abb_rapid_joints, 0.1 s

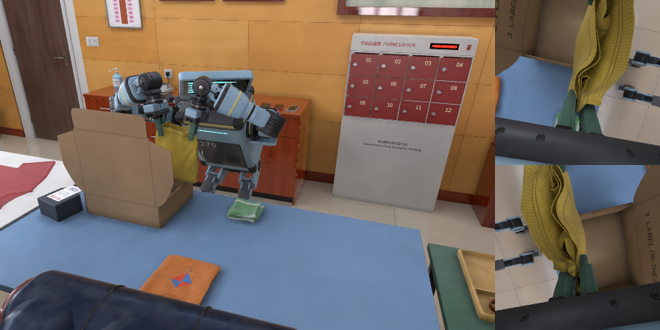R joints 146 24 -70 87 108 -105 -19, 513 -73 1064, 10 21 -97, 99 0 10, 8. L joints 145 22 -68 88 106 -105 -18, 512 62 1062, 11 -21 -97, -99 0 -12, 7. Torso joints 258. Base. Camera 1697 678 1536, -87 -28 -41, -31 95 1
T_ROB_R: MoveAbsJ [146.1,23.7,-69.5,87.3,107.5,-104.9,-19.2], vmax, fine, tool0;
T_ROB_R: g_MoveTo 8.4;
T_ROB_L: MoveAbsJ [145.2,22.3,-68.5,87.7,105.9,-104.9,-18.1], vmax, fine, tool0;
T_ROB_L: g_MoveTo 7.1;
Set_torso [258.2];
Set_base [0.0,0.0,0.0];

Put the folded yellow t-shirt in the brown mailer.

T_ROB_R: MoveAbsJ [146.1,23.7,-69.5,87.1,107.6,-105.0,-19.3], vmax, fine, tool0;
T_ROB_R: g_MoveTo 5.5;
T_ROB_L: MoveAbsJ [145.2,22.3,-68.5,87.6,106.0,-104.9,-18.2], vmax, fine, tool0;
T_ROB_L: g_MoveTo 5.7;
Set_base [4.3,-26.0,0.0];
